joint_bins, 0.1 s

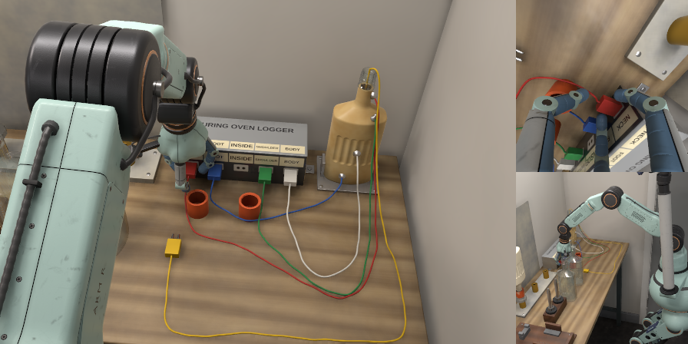R joints -14 45 77 -4 40 2, 601 158 47, 16 3 -99, 96 25 16, 43, tips 0 -31 147, 25 14 147, -25 14 147. Torso joints 257. Base. Camera -41 -185 776, 67 21 -71, 33 -94 3

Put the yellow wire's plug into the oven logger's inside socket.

128 126 129 128 129 128 72 128 128 128 128 128 128 128 128 128 128 128 128 128
